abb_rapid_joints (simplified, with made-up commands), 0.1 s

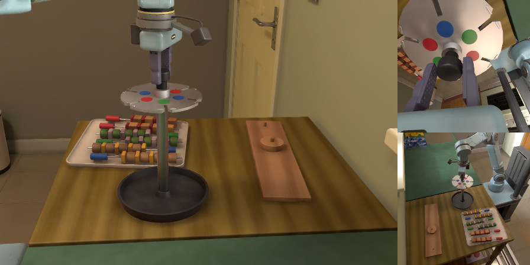R joints 21 19 58 77 -53 113 -158, 485 151 273, 0 0 -100, -40 -91 0, 38. Torso joints 510. Base. Camera 473 -604 510, 11 90 -42, 99 -11 2
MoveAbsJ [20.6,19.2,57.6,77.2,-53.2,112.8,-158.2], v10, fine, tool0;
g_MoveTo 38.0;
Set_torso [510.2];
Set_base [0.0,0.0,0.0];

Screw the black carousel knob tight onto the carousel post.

MoveAbsJ [19.7,19.5,56.9,76.7,-53.3,113.2,-156.2], v40, fine, tool0;
g_MoveTo 27.4;
Set_base [0.0,0.2,0.0];
